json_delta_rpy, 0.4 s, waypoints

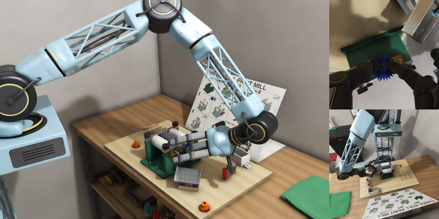R 586 -117 111, -41 72 -56, -89 -17 43, 14, tips 0 -21 175, 30 94 176, 0 16 177, -30 95 176. Base. Camera 84 -971 720, 39 83 -41, 89 -45 -6

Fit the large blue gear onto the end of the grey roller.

{"arm": {"position": {"x": -0.5, "y": 4.6, "z": 0.4}, "grip": 0.00, "thumb": {"thumb_x": 0.0, "thumb_y": 21.0, "thumb_z": -10.0}, "middle": {"middle_x": 0.0, "middle_y": -26.0, "middle_z": -12.0}}}
